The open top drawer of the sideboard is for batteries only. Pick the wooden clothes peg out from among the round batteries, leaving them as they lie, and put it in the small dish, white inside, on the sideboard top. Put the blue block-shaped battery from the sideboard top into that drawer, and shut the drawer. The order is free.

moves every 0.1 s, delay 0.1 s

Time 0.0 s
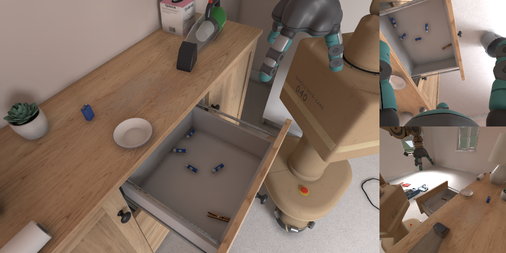C549 R547560350500600500520500402133t500420620i570540620m430540620e630466404

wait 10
R500502500
R500509500e500509500
R500518500e500518500
R500523500e500522500
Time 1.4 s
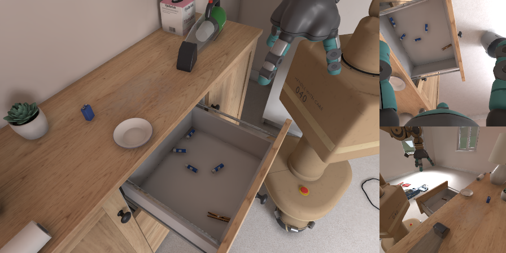C549 R547564350500600500520500402133t500420620i570540620m430540620e629467404

R500523500e499521499
R500522500e499520500
R500520500e500520500
R500513500e503520502
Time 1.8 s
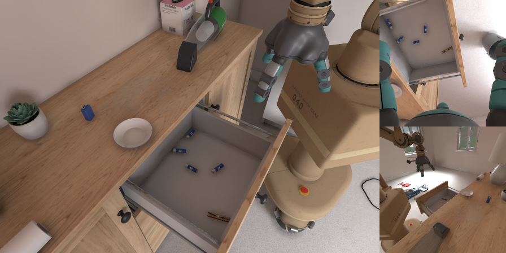C549 R547574350500600500520500402133t500420620i570540620m430540620e629477404

R501505501e503512502
hold
R500500500
hold
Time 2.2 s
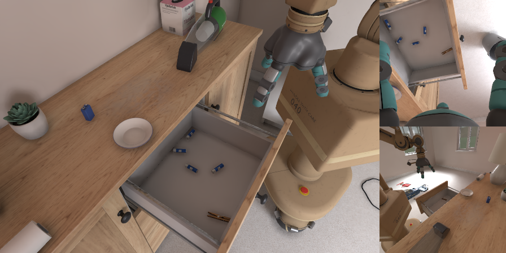C549 R547576350500600500520500402133t500420620i570540620m430540620e630482405

R500500500
R499502500t500502500i498499500m502499500
R494511497500497498500t500506500i495497500m505497500
R487522493499494496500t500509500i493496500m507496500
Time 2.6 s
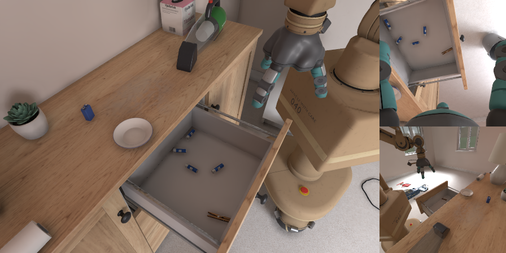C549 R547577350500600500521500402133t500421620i568539620m432539620e629482404

R480533489498491494500t500510500i491495500m509495500
R476540487499489492500t500511499i491495499m509495499
R474543486499488492500t500511499i491495499m509495499
R474544485498487492500t500511499i491495499m509495499
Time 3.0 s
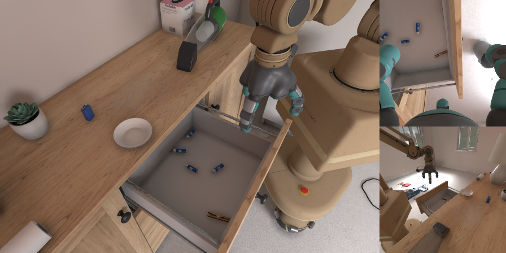C549 R537593345511599499535495406113t500433620i558534620m442534620e613486395

R476545485498488492500t500511500i491495500m509495500
R477545485498489492500t500511500i490494500m510494500
R478545484499489493500t500512500i489494500m511494500
R479546482499490494500t500512498i490494499m510494499
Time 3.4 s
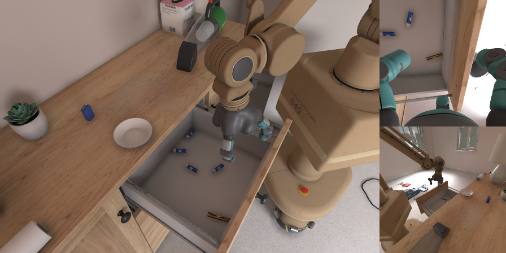C549 R526613339523597498550486415089t500446619i548528620m452528620e590499383

R481547481498491495500t500512495i490494496m510494496
R483546481498492495500t500511493i490494494m510494494
R486546480499493495500t500511492i490494492m510494492
R487547479499494496500t500511494i490494493m510494493
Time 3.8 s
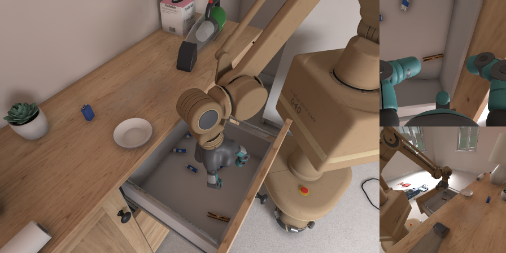C549 R518634331532595499560480423062t500460614i537521616m463521616e573518373

R489544479499495497500t500505497
R492539481498496498500t500504498
R495529486499497499500t500503500i497498499m503498499
R496519491499498500500t500501499m502499499
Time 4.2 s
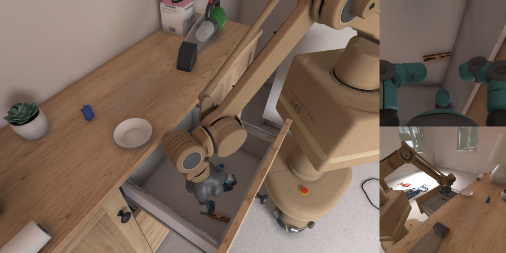C549 R513653322536593500564475428045t500467610i529517610m471517610e564538365

R498509496t500504498i494497497m506497497
R500502499500500500500t500501500i498499500m502499500
Rt500503499i496498498m504498498
Rt500500501i501500501m499500501
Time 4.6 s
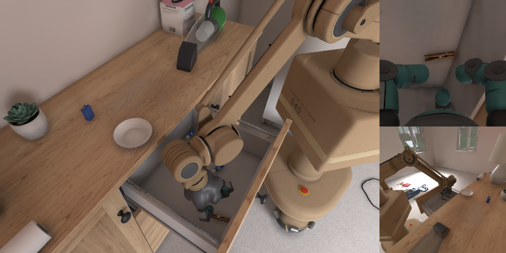C549 R513657321536593500565475429038t500470609i525515609m475515609e563544364

hold
Rt500499501
hold
R500499501
hold
R500499500
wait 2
R501506500t500499500
R503516499500499501500
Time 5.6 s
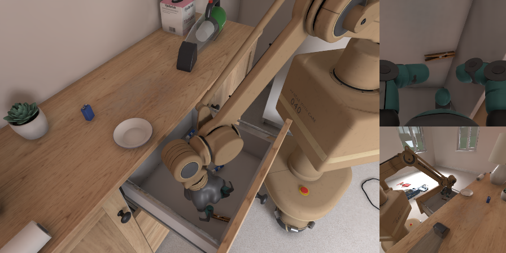C549 R512656321536593500565475429039t500470610i526515610m474515609e563544364

R504524498
R505528498500499501500
R505528498
R504523498
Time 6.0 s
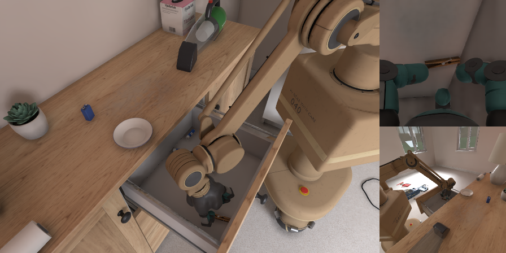C549 R514666320535594501567476429039t500469610i526515610m474515609e562551362

R503518499501499500500
R502513500
R501510500
R501508500
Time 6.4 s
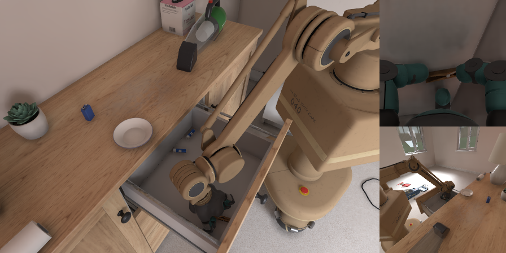C549 R515675319535594502567476430039t500469610i526515610m474515609e561558360

R501506499
hold
hold
R501501500t500501500i498499500m502499500
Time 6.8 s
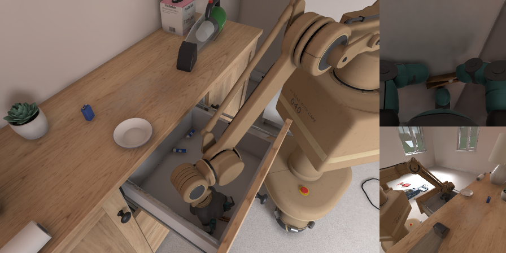C549 R516677319535594502567477430039t500470609i526515610m474515609e561560360

R501502500t500504500i496498500m504498500
R500502500t500504501
Rt500504501i496497500m504498500
Rt500503501i495497500m504497500
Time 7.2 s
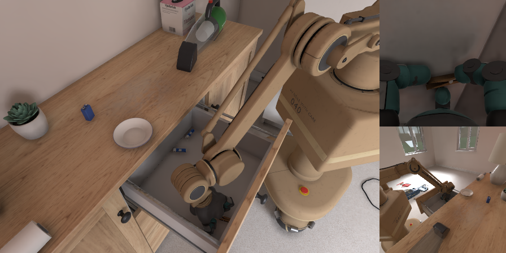C549 R516678319535594502567477430033t500473608i524514610m476514610e561560360

Rt500504501m504497500
Rt500504501i495497502m505497501
Rt500504501i494497503m506497503
Rt500504500i494497501m506497502
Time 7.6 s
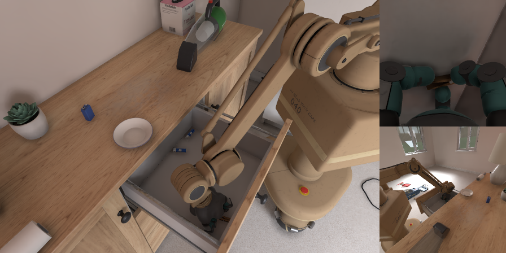C549 R516678319535594502567477430024t500478609i519511610m481511610e561560360

Rt500505500i494497499m506497500
Rt500499500i495497498m501500499
Rt500499500
hold
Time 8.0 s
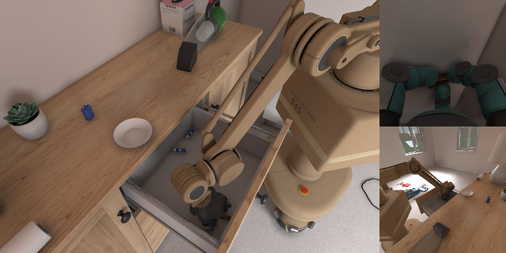C549 R516678319535594502567476430017t500481610i516509613m483510613e561560360

hold
Ri496498497
hold
Ri496498497
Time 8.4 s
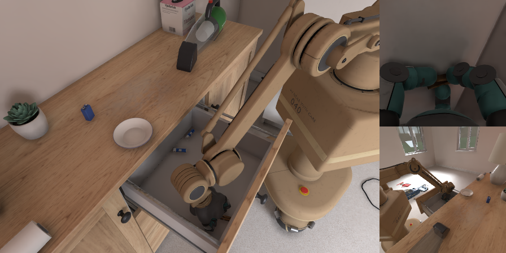C549 R516678319535594502567476430017t500480610i514508613m482510612e561560360

hold
R500499500i496498497
R500493500
R499487501500501500500t500501499i499499498m503498498
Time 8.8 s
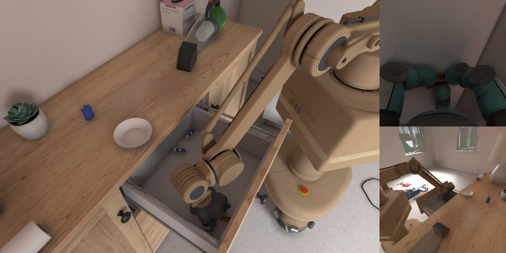C549 R516678319535594502567476430016t500480610i513508612m482510612e561560360

R497480502500502501500t500503498i497498497m505497496
R493474504500504501500t500504497i495497495m508496494
R487467511501509501500t500504497i494496494m508495493
R481462517502515501500
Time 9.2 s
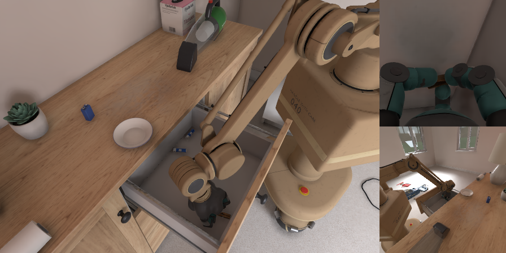C549 R514669320534594501565477428015t500481609i513507612m482510613e561553361

R478458519502517502500
R478457519503518502500
R477457520503518502500
R476457520502518502500
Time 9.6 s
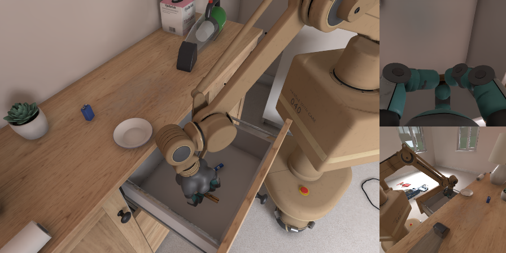C549 R505652328532595497546481413013t500484607i512507611m482510613e562539369

R476457519502517502500i495497496
R476457518503517502500
R475457517503517502500
R474458516502516502500
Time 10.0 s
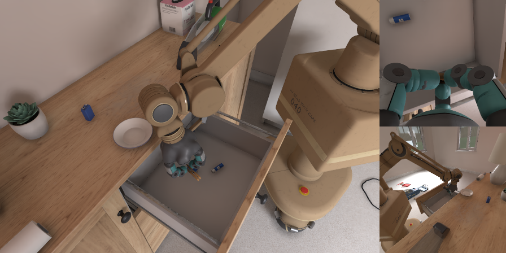C549 R495632337528596492521486403012t500484606i511507611m482511613e563528377

R471460516502516501500
R467463516502516501500
R462470516502516501500
R458478518502517500500
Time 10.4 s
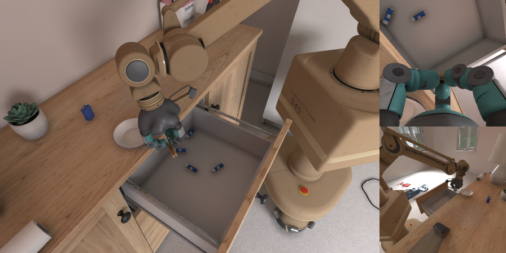C549 R482614345524597489497490401012t500484606i511507611m482511613e564524384

R458486518502517500500
R461492517502515500500
R469496513502512499500
R478499508501508499500
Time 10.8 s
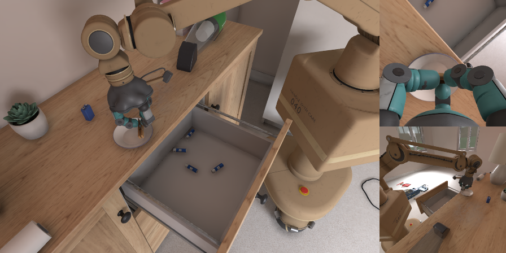C549 R464607353521597487472493404012t500484606i511507611m482511613e556536388

R489500504
R497500502500501501500
hold
hold
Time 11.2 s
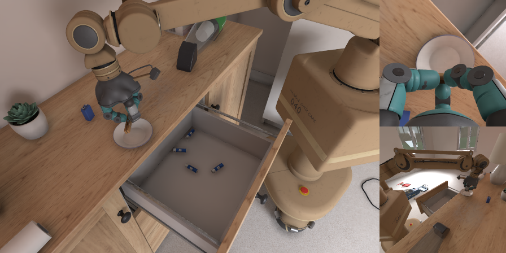C549 R458607356521597486465495407012t500484606i511507611m482511613e552544389

hold
hold
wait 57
R500508500
R500517500
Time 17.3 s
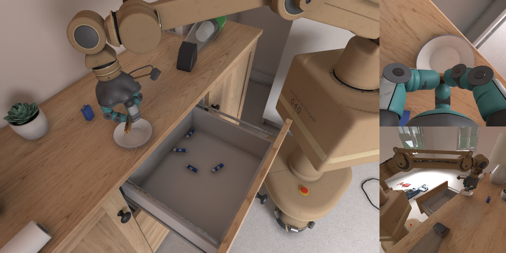C549 R458607356521597486465495407012t500484606i511507611m482511613e552544389

R500519501
R500517501
R500514500
R500510500
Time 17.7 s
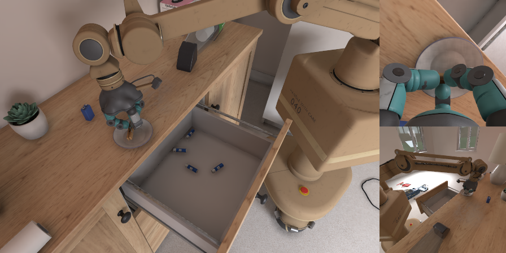C549 R458614356521597486465494407012t500484606i511507611m482511613e552547389

R500505500
Ri495497495
hold
hold
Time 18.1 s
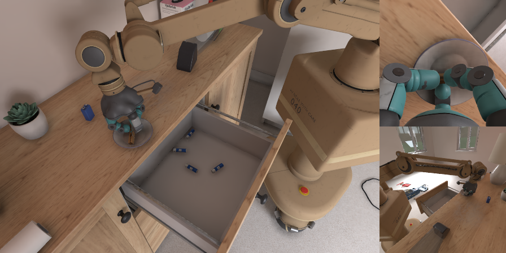C549 R458617356521597486465495407012t500484606i511507611m482511613e551548388

Rt500498501i497498496m507496494
R500501500t500492503i505503499m500500496
Rt500485503i514508499m492505497
Rt500484502i518511501m489506498
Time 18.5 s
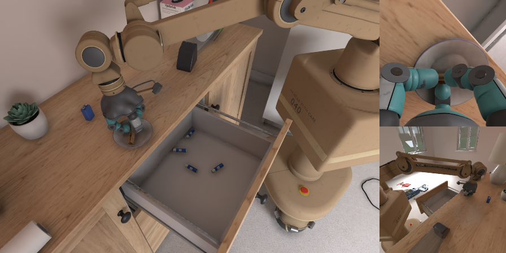C549 R458617356521597486465495407016t500480608i513507610m482511612e551548388

Rt500488501i515509500m489506499
Rm490506500
Ri504502499m492504499
R500499501
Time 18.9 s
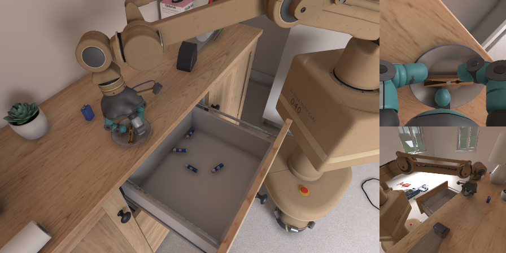C549 R458617356521597487465495407043t500468609i528516610m473516609e551548388

R500490501t500498501m495503501
R497480502500501501500t500498501
R490477505500505505500t500499500m500500501
R481479508500509509500t500501500m502499501
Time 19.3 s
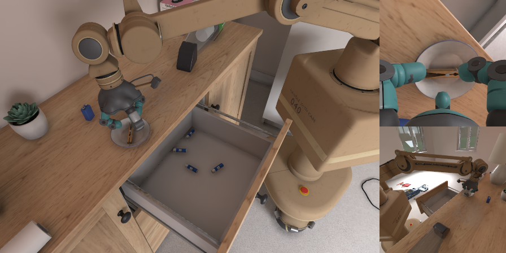C549 R457612357519597486464494407049t500466610i529517609m468519609e552546389

R475483510499512512500t500501500m503498500
R473488512499513513500
R472490513500513513500m502499500
R471491512500514513500
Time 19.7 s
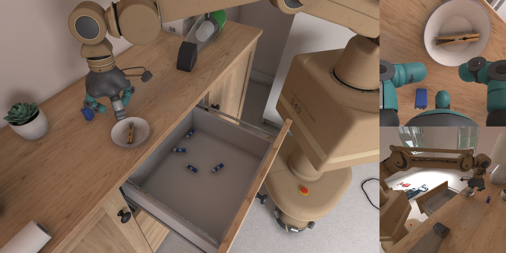C549 R446605362500599485449487415047t500467610i529517609m470517609e553542391

R471494512499514514500
R471496512499513514500
R471498512500512512500
R472502511500511511500
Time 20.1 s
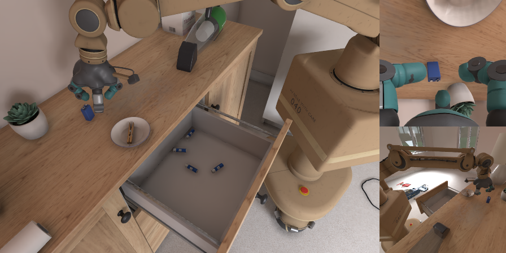C549 R433603368478597487437476426046t500467610i529517609m471517610e553541394

R477505510500509509500
R484506507500507507500
R492504503
R498501501
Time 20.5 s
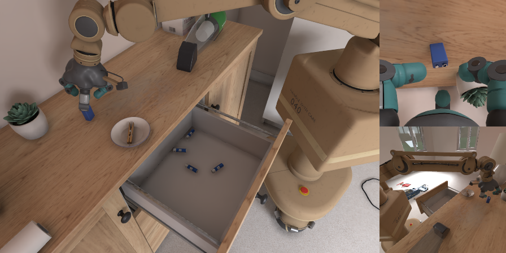C549 R425605372466593491432469434046t500467610i529517609m471517610e551546394

hold
hold
R498508500499501500500
R495516500
R495518501499501500500
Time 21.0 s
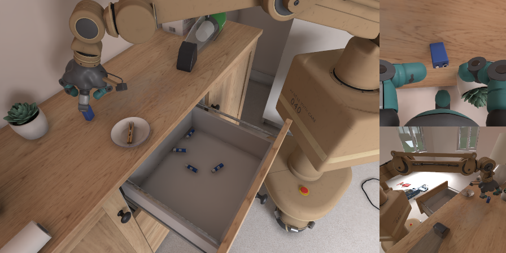C549 R424606372465593491431468435046t500467610i529517609m471517610e550548394

R497516500
R498514500
R497512500
R498511500
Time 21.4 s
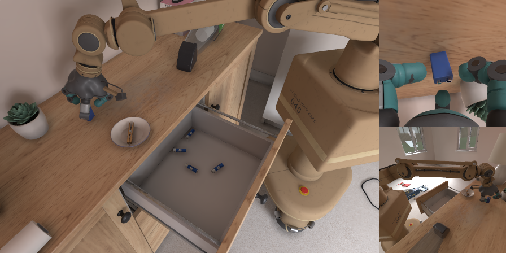C549 R422614372465593490431467436046t500467610i529517609m471517610e548555395

R499510500
hold
R500501500
hold
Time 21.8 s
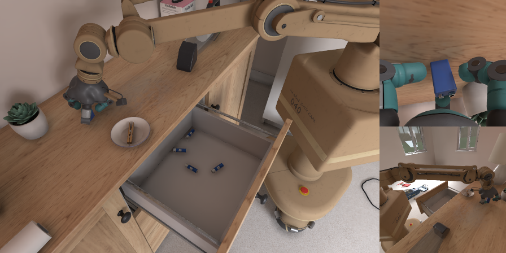C549 R421618372465593490431467436046t500467610i529517609m471517610e548559394

hold
Rt500504500i497498500m503498500
Rt500505500i496498500m504498500
Rt500505500m504498500
Rt500505500i496498500m504497500
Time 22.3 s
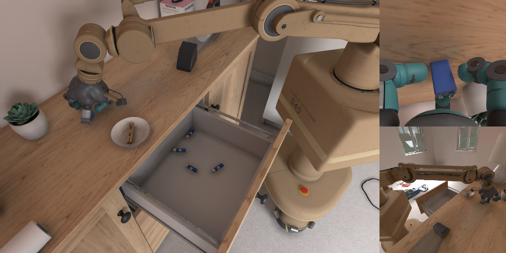C549 R421618372465593490431467436042t500469610i527516609m472516610e548559394

Rt500505500i496498500m504497500
Rt500505500i496498500m504497500
Rt500505500i496498500m505497500
Rt500505500i496498500m505497500
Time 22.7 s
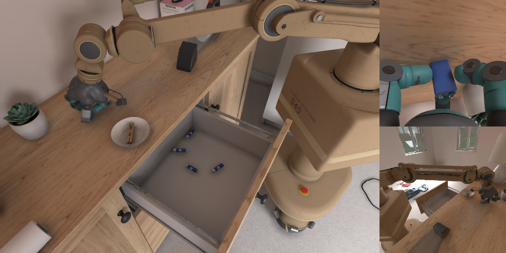C549 R421618372465593490431467436032t500475610i523513610m477514610e548559394

Rt500501500i499499500m505497500
Rm506497503
Rt500502498i497498497m503498497
Rt500505496i494496495m505497494
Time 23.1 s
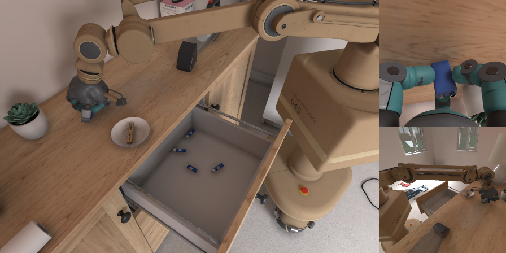C549 R421618372465593490431467436026t500477610i522512610m481511611e548559394

Rt500506496m505497492
Ri494496496
Rm504498497
hold
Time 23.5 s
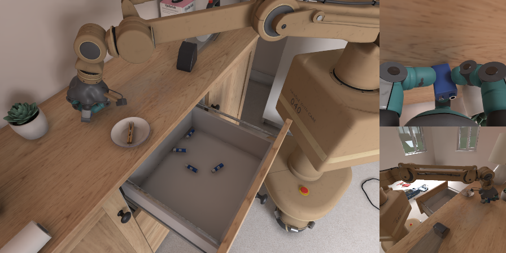C549 R421618372465593490431467436022t500479609i520512609m482510608e548559394

Ri494496496
Rm505497497
Rm505497496
R500494500
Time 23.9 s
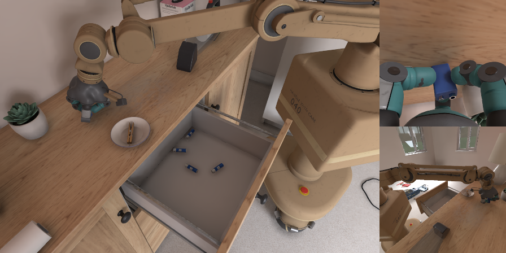C549 R421618372465593490431467436022t500479609i520512609m482510609e548559394

R501485499i494496495
R509479496500498500500
R522478491500495500500
R534478486500493500500
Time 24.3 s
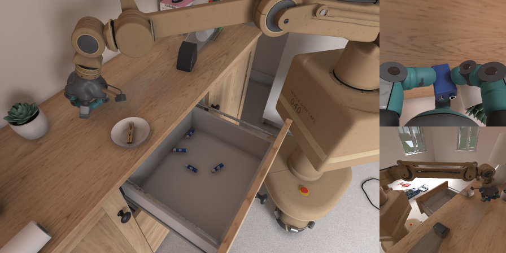C549 R423613371465593490432467435022t500479609i520512609m482510609e549553394

R542479483500491500500t500505497i493495495
R545482482500490499500t500506496i493495494m506497495
R546485481500490499500i492495494
R546490480500489499500i493495494
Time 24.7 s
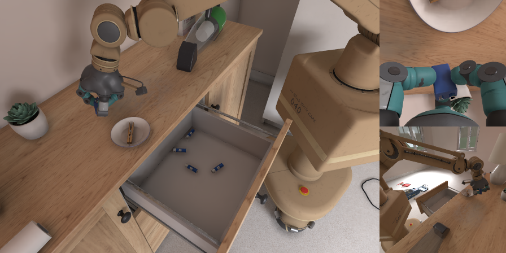C549 R437605364466593486439467428022t500479609i520512609m482510609e560526393

R547495479499488499500i493494494
R546502479499488500500
R545510480500488500500
R543517479500488499500
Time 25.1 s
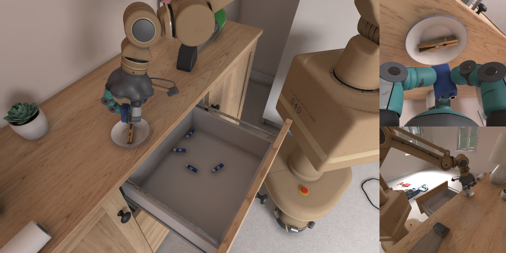C549 R460603353469593480454467418022t500480609i520512609m482510609e571512391

R540523480500488499500i493494493
R537529482501488500500i493494493
R534534483501488500500i493494493
R530538484500489499500i493494493
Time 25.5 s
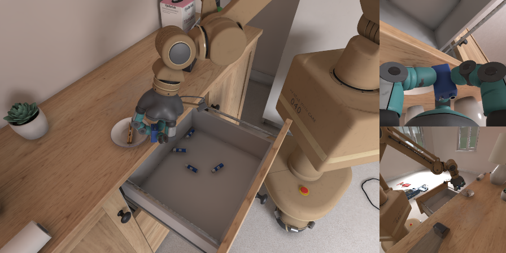C549 R477613344473593475470467411022t500480609i520512609m482510609e576508387

R528540486500489499500i493494493
R526541487500489499500i493494493
R524542488500489499500i493494493
R521545489500489499500i493494493
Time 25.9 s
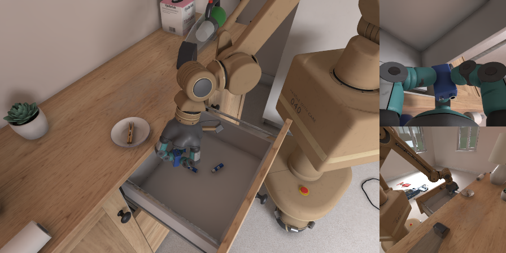C549 R490630337478593471485467407022t500480609i520512609m482510609e573513382

R519546491501490499500i493494493
R517546491501490500500i493494493
R515547492500490500500i493494493
R512545494500491499500i493494493
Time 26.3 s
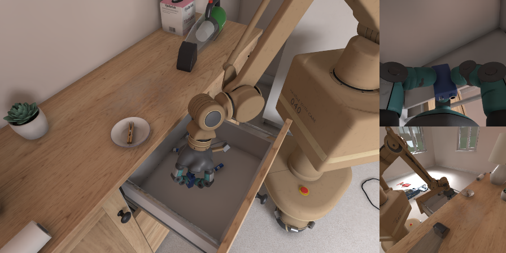C549 R498651332483593468500468405022t500480609i520512609m482510609e566526376

R510539495501493499500i493494493
R507530496500495499500i493494493
R503521498i493494493
R501514500i493494493
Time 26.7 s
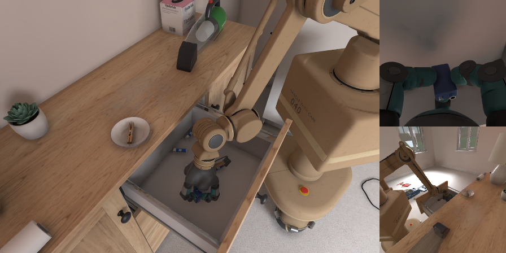C549 R503669329487593466511467406022t500480609i520512609m482510609e560540372

R500510501i493494493
R500507500i493494493
R500503500i493494493
Ri493494493
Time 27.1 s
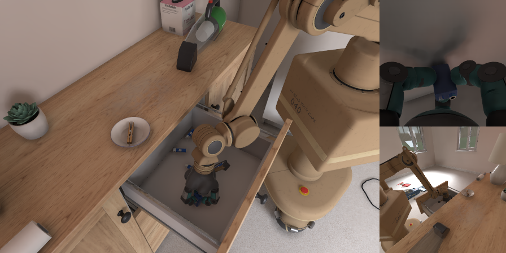C549 R503674329488593466511467406022t500480609i520512609m482510609e559545371

Ri493493493
Ri493493493
R500500500t500503498i496496497m503498498
Rt500501500i499500500m501500500
R500500500t500499500i501500500m499500500
hold
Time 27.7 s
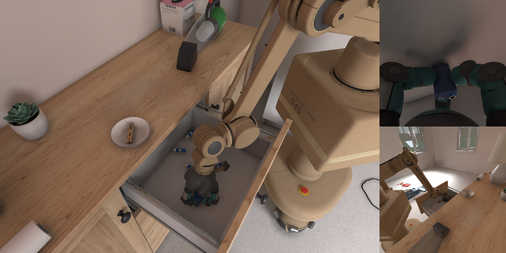C549 R503674329488593466511467406023t500479609i520512610m481511609e558545371

Rt500499499i501500499m499500499
Rt500499499i501501499m499501499
Rt500494499i504503499m495503499
Rt500489500i509505500m491505500
